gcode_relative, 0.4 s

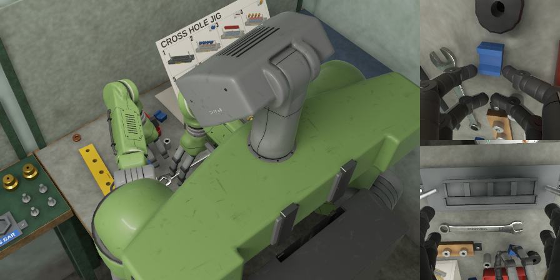R 370 -122 127, 0 0 -100, 0 100 0, 126, tips 18 -74 147, 18 74 147, -18 74 147, -18 -74 147. L 520 -85 28, -28 -20 -94, 95 -22 -23, 29, tips 18 22 147, 18 -23 146, -18 -9 142, -18 9 142. Base. Camera -235 325 1210, 48 -38 -79, -62 -79 1

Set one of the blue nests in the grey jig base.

T1 G91 G1 X-0.3 Y0.1 Z0.1
T2 G91 G1 X-3.4 Y1.4 Z0.4 A-5.8 B-8.4 C0.6 S37.1
T2 M100 (thumb) 0.0 1.2 0.1
T2 M100 (index) 0.0 -1.1 0.1
T2 M100 (middle) 0.0 -10.6 3.6
T2 M100 (ring) 0.0 10.7 3.6
